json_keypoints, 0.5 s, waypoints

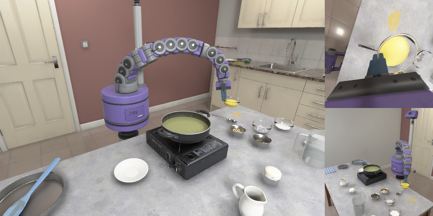R 454 552 145, 13 12 -98, 77 61 17, 5. Base. Camera 1213 -454 583, -77 50 -40, 54 84 0
{"arm": {"points": [438.4, 537.4, 262.8, 444.1, 544.3, 142.5, 463.1, 559.2, 146.8]}, "base": [0.0, 0.0, 0.000]}

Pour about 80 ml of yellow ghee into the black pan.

{"arm": {"points": [452.3, 451.6, 347.5, 460.0, 456.8, 227.5, 478.7, 463.2, 230.6]}, "base": [0.0, 0.1, 0.000]}
